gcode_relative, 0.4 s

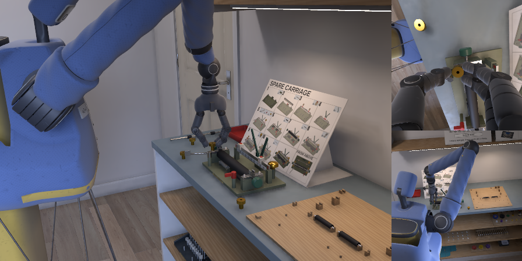R 581 -18 94, 0 1 -100, 100 -4 0, 21, tips 0 -23 177, 15 21 178, -15 21 177. Base. Camera 323 -1454 597, 13 94 -30, 99 -15 -5

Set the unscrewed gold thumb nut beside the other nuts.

G91 G1 X0.2 Y1.7 Z2.3 A0.1 B0.1 C-21.5 S23.7
M100 (thumb) 0.0 -1.0 0.2
M100 (index) 0.0 1.3 0.1
M100 (middle) 0.0 0.9 0.6
